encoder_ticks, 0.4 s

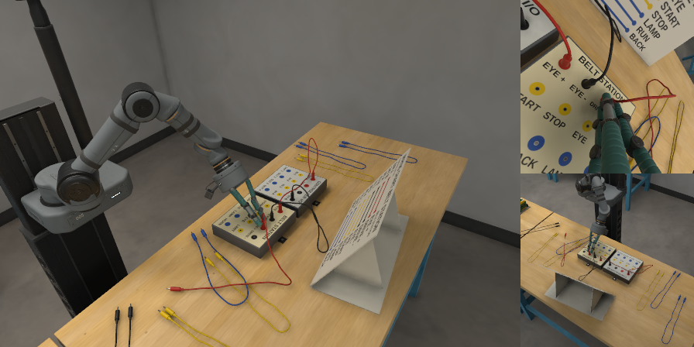R joints 3 -63 42 103 -80 41 17, 590 323 72, 62 0 -78, 78 1 62, 14. Torso joints 761. Base. Camera 1137 -337 832, -52 64 -56, 80 60 -5
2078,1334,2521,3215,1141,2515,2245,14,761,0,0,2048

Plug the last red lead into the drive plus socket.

2069,1348,2509,3219,1164,2513,2218,0,761,0,0,2048
